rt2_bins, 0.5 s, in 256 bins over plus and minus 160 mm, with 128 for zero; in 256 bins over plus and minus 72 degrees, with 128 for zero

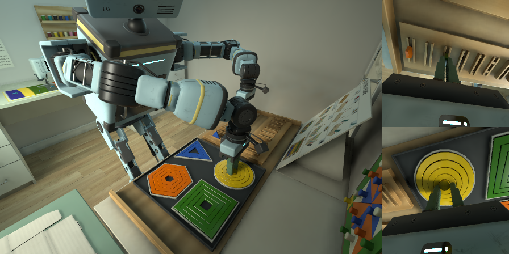R 612 -42 832, 2 0 -100, 2 -100 0, 24. L 462 332 850, 1 1 -100, -1 -100 -1, 5. Base. Camera 790 -460 1253, -56 65 -51, 76 65 -1

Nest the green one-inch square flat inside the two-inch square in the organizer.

0 128 128 129 128 128 128 166 137 97 161 134 133 159 255 128 128 128
